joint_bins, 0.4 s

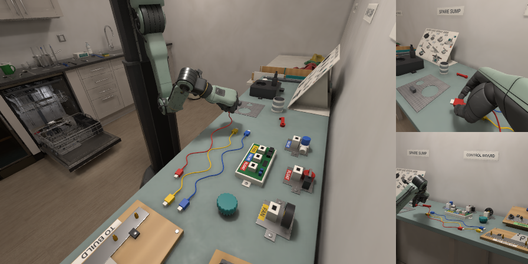R joints 3 3 131 51 -104 -9, 448 176 79, -20 45 -87, 76 64 15, 6, tips 20 38 148, 22 72 150, 8 54 76, -14 51 67. Torso joints 612. Base. Camera 1008 -336 459, -72 42 -56, 54 84 -6

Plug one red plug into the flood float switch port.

129 159 104 130 127 75 0 130 133 126 129 122 125 128 128 128 128 128 128 128 128 128 128
